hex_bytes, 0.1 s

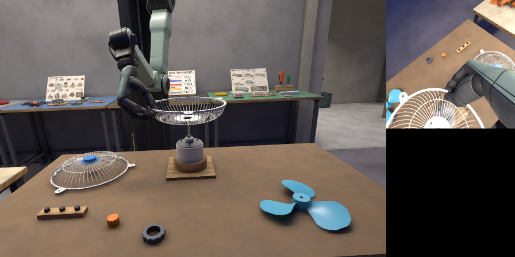R -137 154 702, 73 68 -9, -64 61 -47, 0, tips 20 45 149, 28 61 150, 5 65 150, -16 63 145. Base. Camera 390, -1 29 96, 100 4 0

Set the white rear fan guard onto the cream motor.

7FE80D8077FD81B810FFF800800800800800800800800800800800800800800800
